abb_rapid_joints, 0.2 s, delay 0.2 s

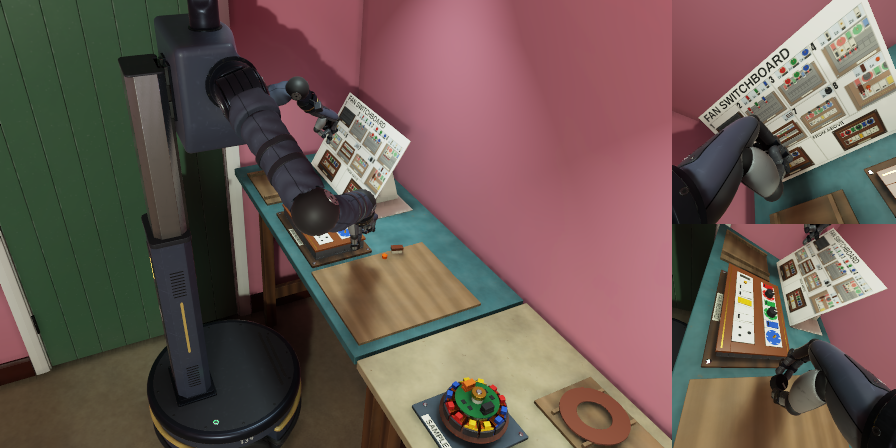R joints 16 69 -58 114 67 -30 -24, 360 -243 897, 0 -1 -100, 51 86 -1, 19, tips 15 30 124, 24 64 125, 6 64 125, -10 42 56, -22 42 51. L joints 7 28 -25 123 6 -86 40, 465 198 988, 0 0 -100, -99 -11 0, 0, tips 21 -44 80, 18 -46 124, 6 -44 75, -10 -40 66, -22 -39 60. Torso joints 861. Base. Camera -242 -1384 1853, 35 74 -57, 91 -41 3
T_ROB_R: MoveAbsJ [16.4,69.0,-58.4,113.8,66.5,-30.0,-23.6], vmax, fine, tool0;
T_ROB_R: g_MoveTo 19.1;
T_ROB_R: Set_thumb [15.4,29.8,124.3];
T_ROB_R: Set_index [23.7,63.8,125.1];
T_ROB_R: Set_middle [6.4,63.9,125.0];
T_ROB_R: Set_ring [-10.1,42.3,56.0];
T_ROB_R: Set_little [-21.8,41.9,50.5];
T_ROB_L: MoveAbsJ [7.2,28.0,-24.6,123.1,6.4,-86.3,40.0], vmax, fine, tool0;
T_ROB_L: g_MoveTo 0.0;
T_ROB_L: Set_thumb [21.1,-44.0,80.5];
T_ROB_L: Set_index [17.9,-46.3,124.0];
T_ROB_L: Set_middle [5.9,-43.6,74.7];
T_ROB_L: Set_ring [-9.9,-40.0,66.1];
T_ROB_L: Set_little [-22.4,-38.9,59.8];
Set_torso [860.7];
Set_base [0.0,0.0,0.0];

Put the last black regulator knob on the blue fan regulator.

T_ROB_R: MoveAbsJ [29.6,55.5,-62.8,104.7,86.3,-52.2,-62.5], vmax, fine, tool0;
T_ROB_R: g_MoveTo 4.6;
T_ROB_R: Set_thumb [16.3,39.1,121.4];
T_ROB_R: Set_index [23.0,59.7,123.9];
T_ROB_R: Set_middle [6.2,58.5,123.1];
T_ROB_R: Set_ring [-10.2,42.6,55.8];
T_ROB_R: Set_little [-21.4,41.9,50.5];
T_ROB_L: MoveAbsJ [7.3,28.1,-24.4,123.3,6.7,-86.5,40.0], vmax, fine, tool0;
T_ROB_L: Set_thumb [21.9,-45.2,80.8];
T_ROB_L: Set_index [17.3,-48.4,124.8];
T_ROB_L: Set_middle [5.9,-43.3,74.6];
T_ROB_L: Set_ring [-10.1,-40.0,65.7];
T_ROB_L: Set_little [-22.4,-39.0,59.6];
Set_torso [859.0];
